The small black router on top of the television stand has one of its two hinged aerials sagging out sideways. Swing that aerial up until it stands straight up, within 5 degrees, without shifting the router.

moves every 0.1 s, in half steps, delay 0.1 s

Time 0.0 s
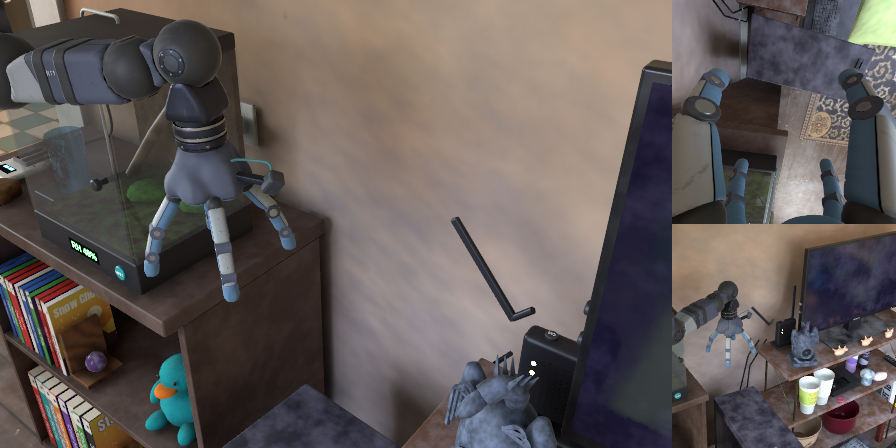C531 R459613424504600498404503473150t500414647i586500647m500586647r414500647e395562448

hold
B504501497
B516505491
B531509482
B544512474
B552514470
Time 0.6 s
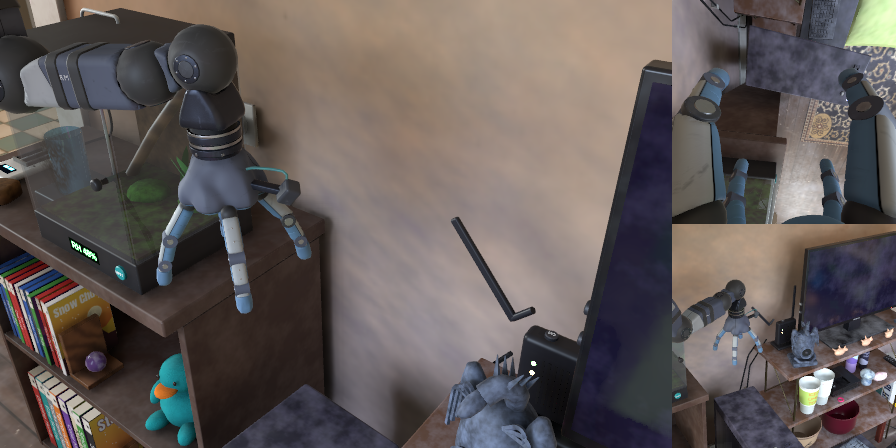C531 R468614414504600498403503477150t500414647i586500647m500586647r414500647e405562441

B555515468
B552515470
B543512474
B531509481
B516504490
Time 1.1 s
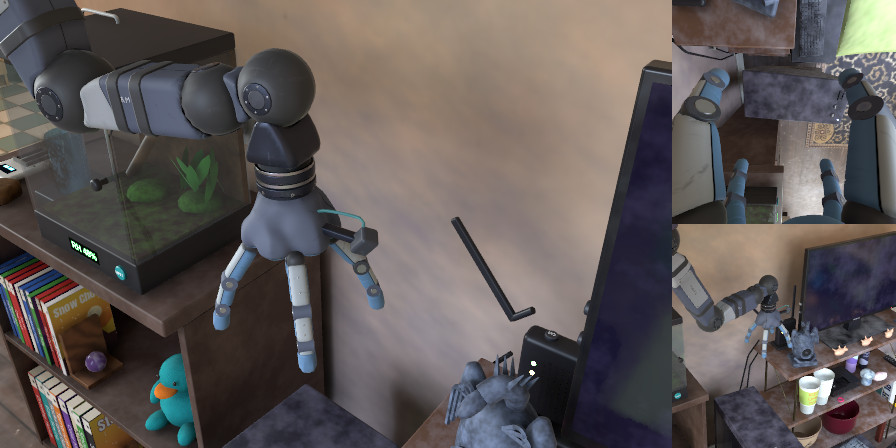C531 R487613392504600497401503487150t500414647i586500647m500586647r414500647e426562426

hold
hold
hold
hold
hold
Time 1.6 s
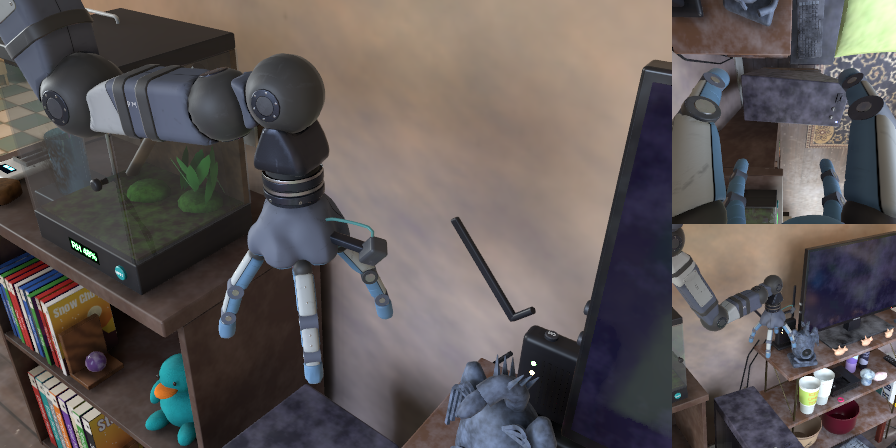C531 R487613391504600497401503488150t500414647i586500647m500586647r414500647e427562425

R502500500
R512496503498496496500t500504500i496500500m500496500r504500500
R527490508495490494500t500507500i493500500m500493500r507500500
R541484512495486490500t500510500i490500500m500490500r510500500
R554478515493482487500t500510500i490500500m500490500r510500500
R567472526490476483500t500509500i490500500m500490500r510500500
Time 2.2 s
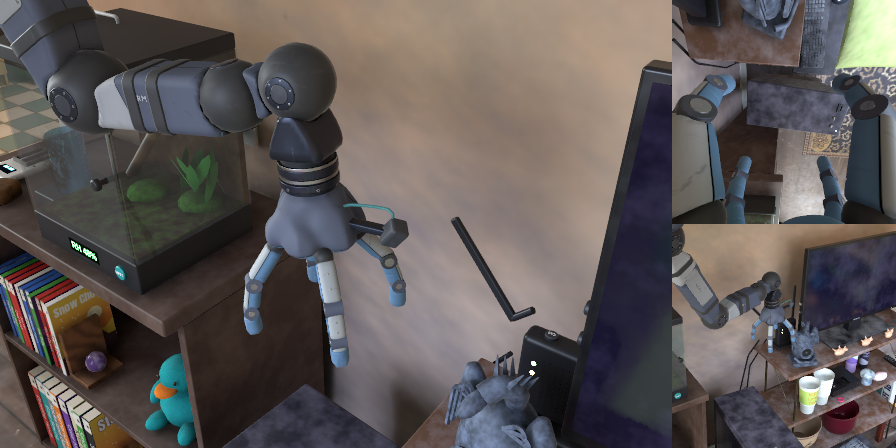C531 R496610393511599494403509478135t500425647i575500647m500575647r425500647e430561426

R573468536490470483500t500507500i489500500m500489500r511500500
R574468542490468483500t500505500i489500500m500489500r511500500
R570468546490470483500t500505500i489500500m500489500r511500500
R565468553490470483500t500506500i489500500m500489500r511500500
R559470555493470485500t500507500i489500500m500489500r511500500
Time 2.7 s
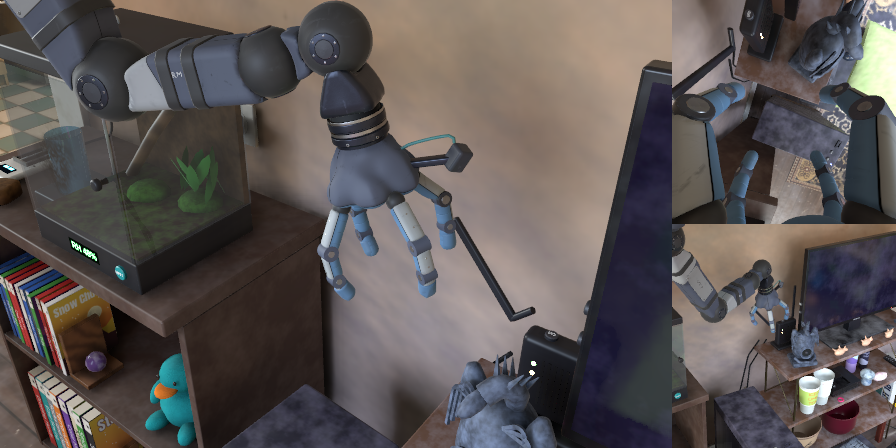C531 R516601405529595490416520450109t500434647i560500647m500560647r440500647e436559430

R553472560493470487500t500508500i496500500m500496500r504500500
R550476564491470489500t500509500i496500500m500496500r504500500
R540480569491470491500t500509500i496500500m500496500r504500500
R534482569493470491500t500499499i495500499m500495499r505500499
R526486564495474492500t500511499i477500496m500477496r523500496
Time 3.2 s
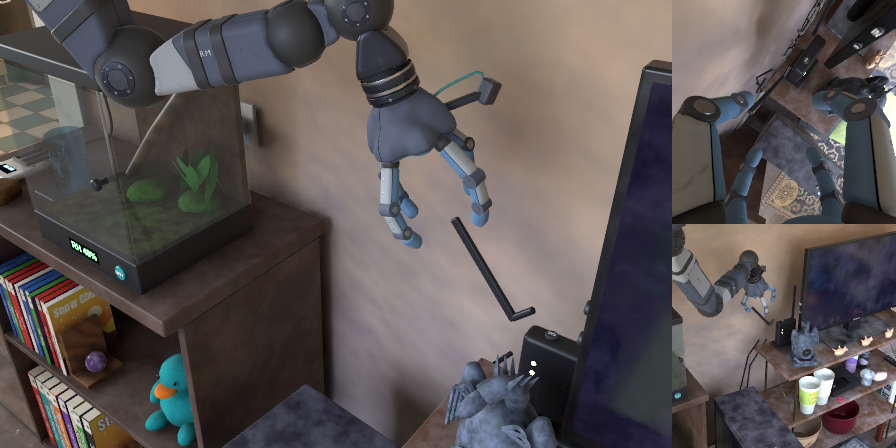C531 R528595422540591493435523427090t500446647i551500647m500551647r449500647e439557436

R519490553496480496500t500502500i499500500m500499500r501500500
R509496539498484498500t500506500i496500500m500496500r504500500
R504498528498488500500t500499500i510500501m500510501r490500501
R502500518
hold
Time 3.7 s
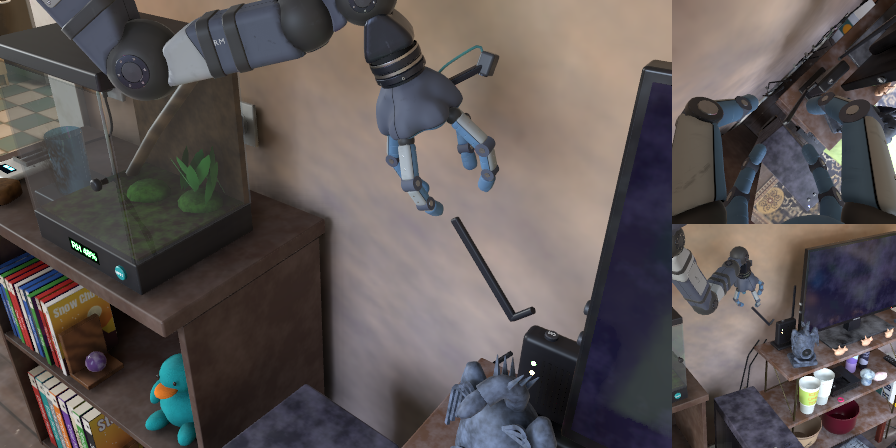C531 R531594432543590496446522419082t500450647i548500646m500548646r452500646e441557440

hold
hold
R498508500500500498500t500502500i498500500m500498500r502500500
R496514498t500505500i495500500m500495500r505500500
R494522499500498496500
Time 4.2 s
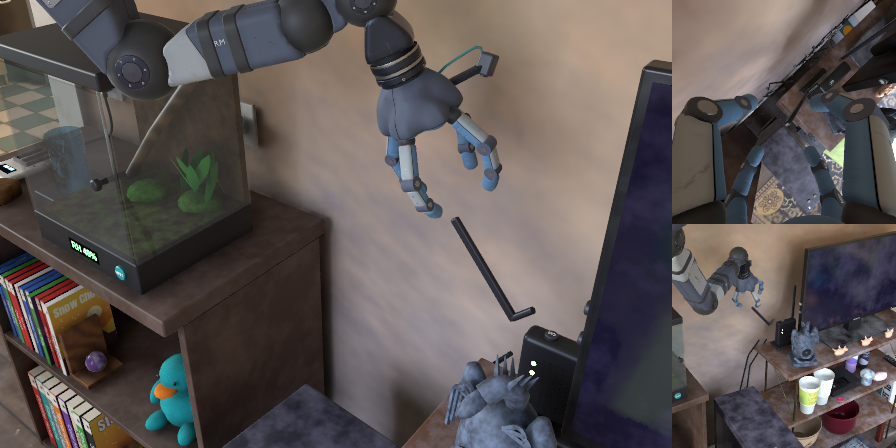C531 R531595432543590496446522419081t500451647i548500646m500548646r452500646e440557440

R498528498t500505500i495500500m500495500r505500500
R498532496500500496500t500505500i495500500m500495500r505500500
R503530492497500494500t500505500
R505528492t500505500i495500500m500495500r505500500
R507524493500500496500t500505500i495500500m500495500r505500500
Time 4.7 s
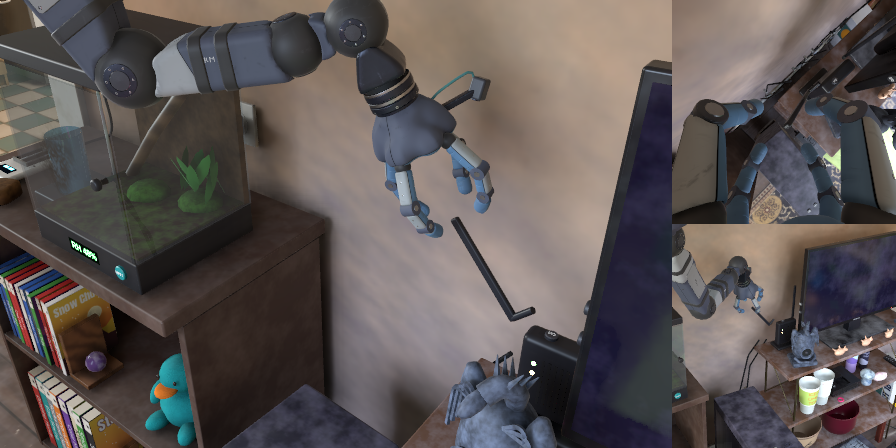C531 R531603431546588495448523418067t500459647i542500646m500542646r458500646e436559440

R509518491500500496500t500505500
R507518491t500505500i496500500m500496500r504500500
R509514493498498498500t500505500i496500500m500496500r504500500
R509514493498500496500t500505500i496500500m500496500r504500500
R506512495t500505500i496500500m500496500r504500500
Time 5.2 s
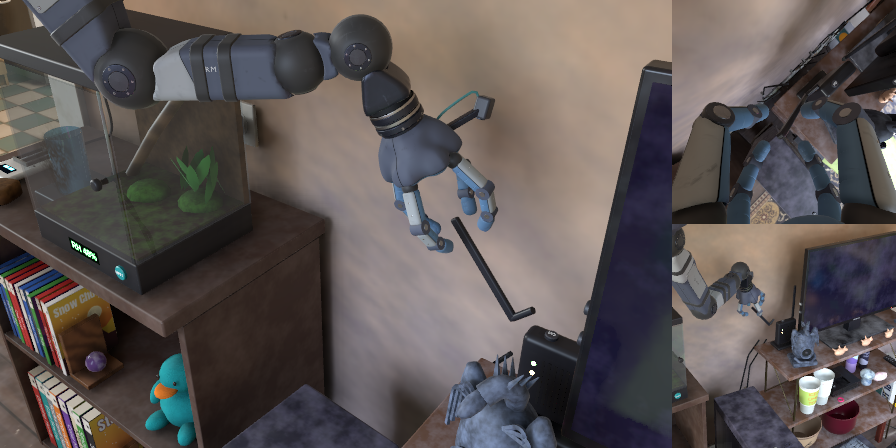C531 R534608428549587494449523418053t500467647i536500646m500536646r464500646e437559439

R506508495500500498500t500505500i496500500m500496500r504500500
R504506498t500505500i496500500m500496500r504500500
R502504498t500505500i496500500m500496500r504500500
Rt500505500i496500500m500496500r504500500
Rt500505500i496500500m500496500r504500500
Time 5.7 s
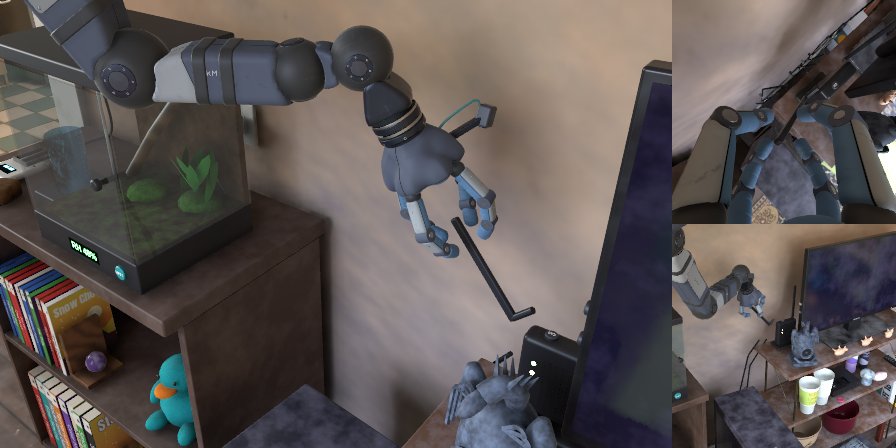C531 R534609427550587494449524417040t500474647i530500646m500530646r470500646e437559439

R502500500t500505500i496500500m500496500r504500500
Rt500505500i496500500m500496500r504500500
R500500500t500505500i496500500m500496500r504500500
Rt500505500i496500500m500496500r504500500
Rt500505500i496500500m500496500r504500500
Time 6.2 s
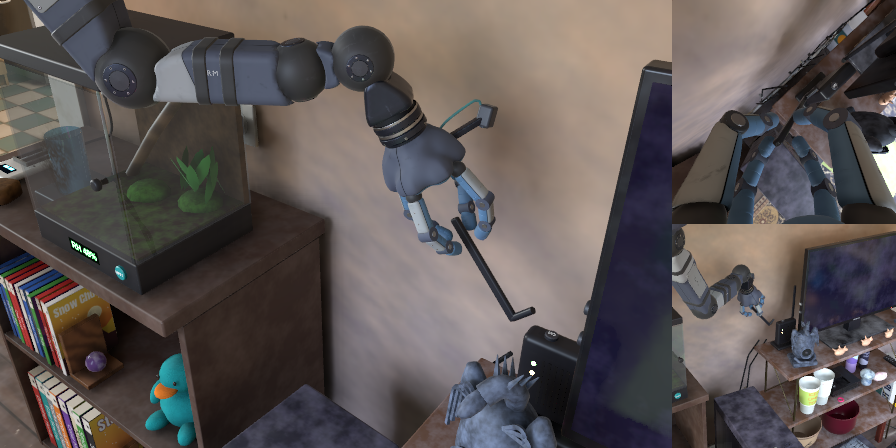C531 R535609427550587494449524417027t500482647i525500646m500525646r475500646e437559439

Rt500505500i496500500m500496500r504500500
Rt500505500i496500500m500496500r504500500
Rt500505500i496500500m500496500r504500500
Rt500505500i496500500m500496500r505500500
Rt500505500i495500500m500495500r505500500
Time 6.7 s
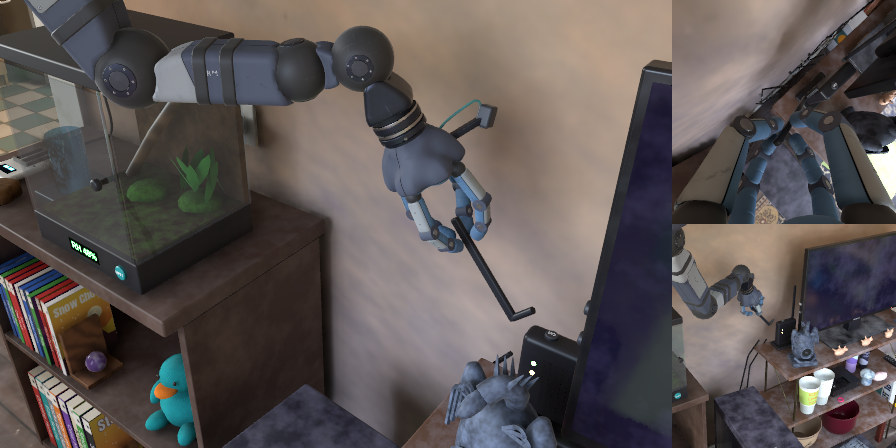C531 R535609427550587494449524417014t500489647i519500646m500519646r481500646e437559439

Rt500501500i495500500m500495500r505500500
Rt500499499i495500500m500495500r505500500
Ri495500500m500495500r505500500
Ri495500500m500495500r505500500
Ri500500499m500495500r505500500
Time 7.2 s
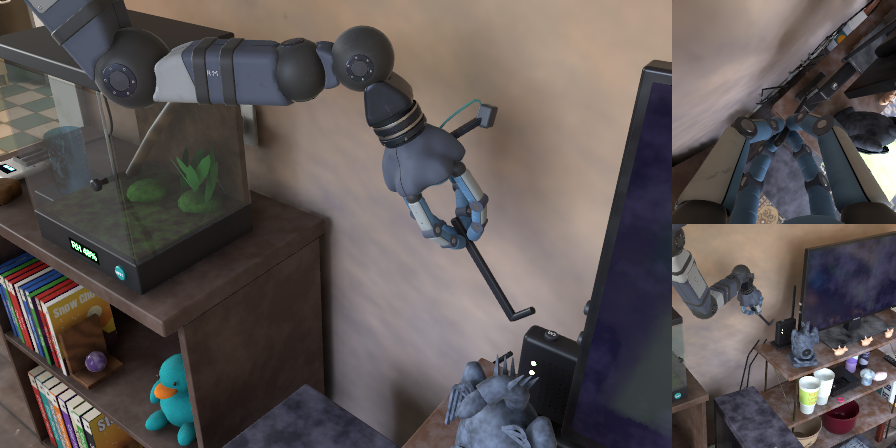C531 R535609427550587494449524417008t500489646i514500647m500513647r487500647e437559439

Ri498500499m500499499r501500499
Rt500503499i493500497m500495497r506500497
Rt500506497i488501495m500491495r509500495
R502498500r509500495
R504496498i490501495
R508494495
R511490491
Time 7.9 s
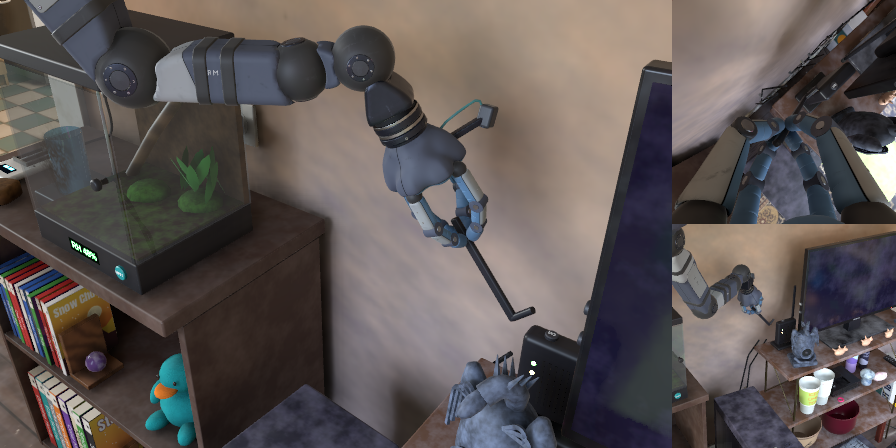C531 R535609427550587494449524417005t500490646i513499647m500511646r489500647e438558439

R515488487m500493496
R519486484
R523486482
R525488482
R524490480
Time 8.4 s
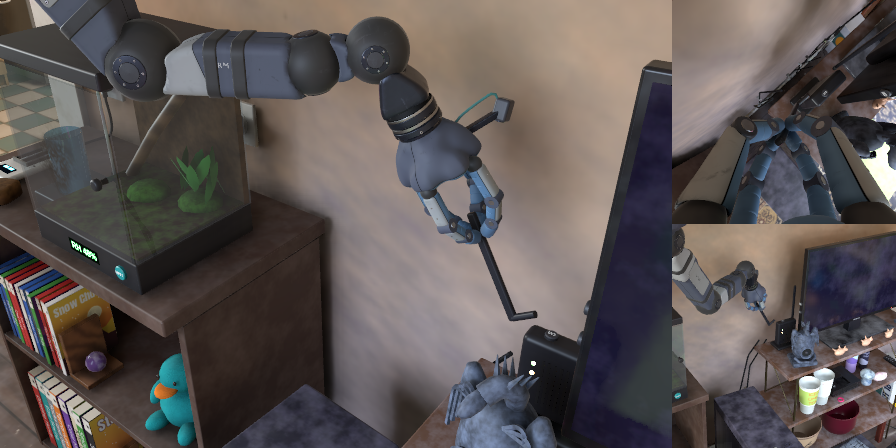C531 R540605423550587494449524417005t500490646i513500647m499511646r489499646e443554436

R524492480t500506497i488500494m501492496r509501496
R526492480t500507496i487500493m501491495r510502495
R526494480t500508496i486500492m501490495
R524496482
R521498484i485500492m501491496
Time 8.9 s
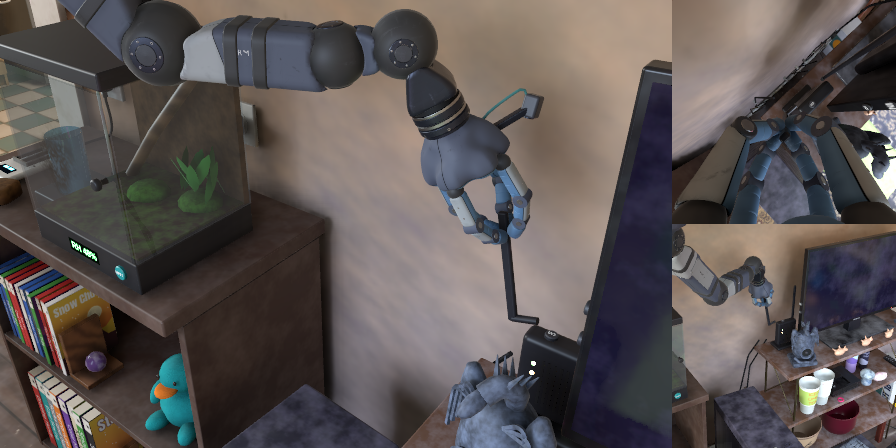C531 R546603418549587494449524418004t500490646i513500647m500510645r490499645e450548433

R517500486i485499492r508503497
R513500491
R509502493
hold
hold
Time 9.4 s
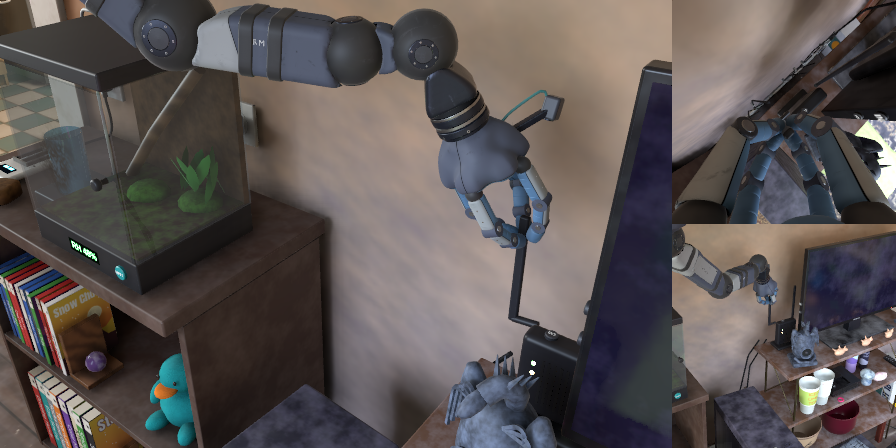C531 R550602415549587494449524418004t500490646i514500648m500510646r490499645e453545431

Ri483498490m501491495
hold
Rt500505497i490499494m501494497r505502498
R500500500t500501500i498500499m500499500r501500500
R500498500t500499500i501500500m500501500r499500500
hold
R502498500t500499500i501500500m500501500r499500500
Rm500501500r498500500
R500496500t500496499i504500499m500504500r495500500
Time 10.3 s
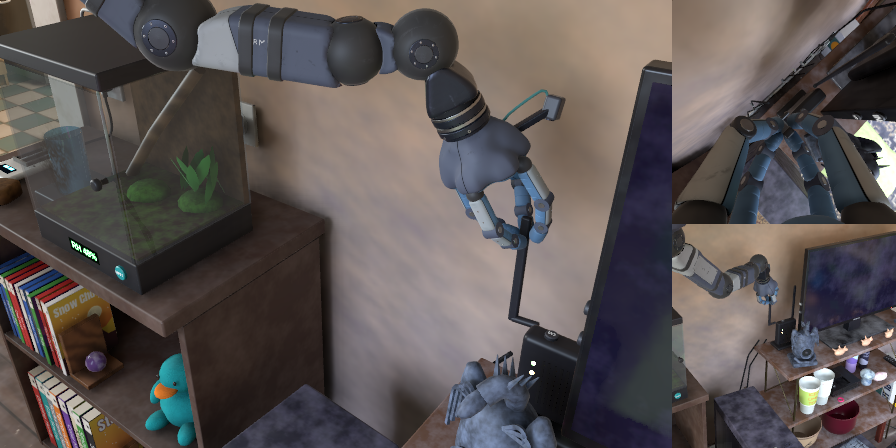C531 R550602415549587494449524418008t500488646i516500648m500512646r488499645e453545431

R500496500t500491500i506500499m500509500r490501501
R500492500t500488500i508500499m500511500r487501501
R498474500498500500500t500488501i510500500m500513501r487501501
R492454501t500488501i511500500m500513501r487501501
R482436506496502502500t500488500i511500499m500513500r488500500
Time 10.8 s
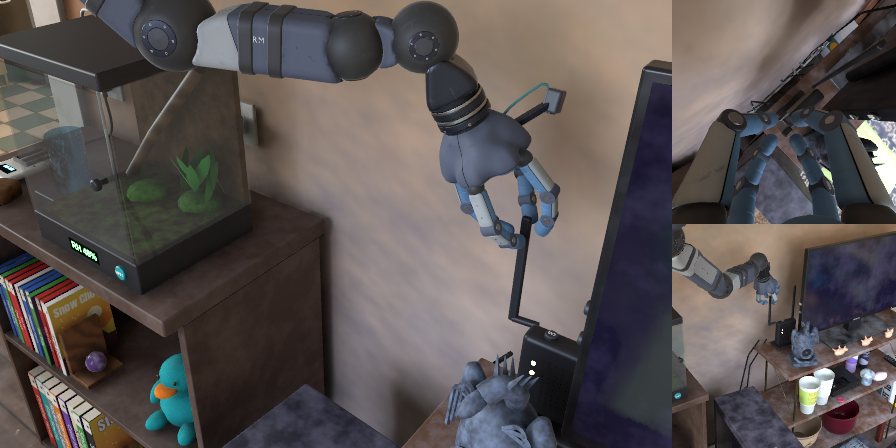C531 R549597415550587493449523417033t500475647i525500647m500524646r475500646e452546432

R472426504496504504500t500488499i512500499m500513500r488500500
R461424511498502504500t500489500i512500500m500513500r488500500
R455432508498500504500t500489500i512500500m500512500r487500500
R459452508t500489500i512500500m500512500r487500500
R472470502500500502500t500488500i512500500m500512500r488500500
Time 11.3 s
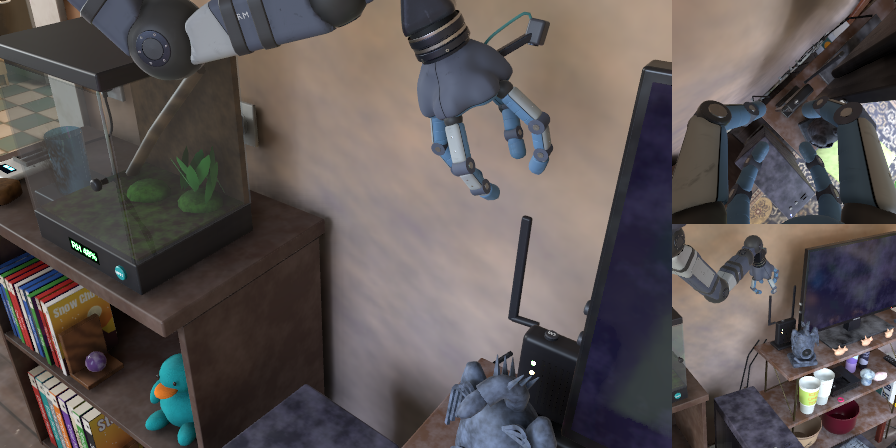C531 R540579417548587491447520418069t500458647i542500647m500542646r457500647e449550434

R484488503t500488500i512500500m500512500r488500500
R496496500t500490500i511500500m500511500r490500500
Rm500507500
hold
hold
